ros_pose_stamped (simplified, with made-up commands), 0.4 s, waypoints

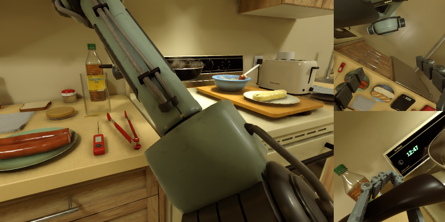R 596 -796 175, 55 -84 -3, -57 -35 -74, 30. L 329 6 360, 0 0 -100, 0 100 0, 116. Camera 104 -88 252, 36 -87 -33, -93 -38 0
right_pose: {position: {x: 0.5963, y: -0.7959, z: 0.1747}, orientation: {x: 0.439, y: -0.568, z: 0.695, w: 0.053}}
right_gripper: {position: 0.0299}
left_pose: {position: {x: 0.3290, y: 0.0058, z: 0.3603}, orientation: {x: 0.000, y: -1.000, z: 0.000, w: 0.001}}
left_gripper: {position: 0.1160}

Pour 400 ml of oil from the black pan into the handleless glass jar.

right_pose: {position: {x: 0.6095, y: -0.7138, z: 0.2034}, orientation: {x: 0.519, y: -0.513, z: 0.684, w: 0.005}}
right_gripper: {position: 0.0244}
left_pose: {position: {x: 0.3285, y: 0.0078, z: 0.3605}, orientation: {x: 0.000, y: -1.000, z: 0.001, w: 0.000}}
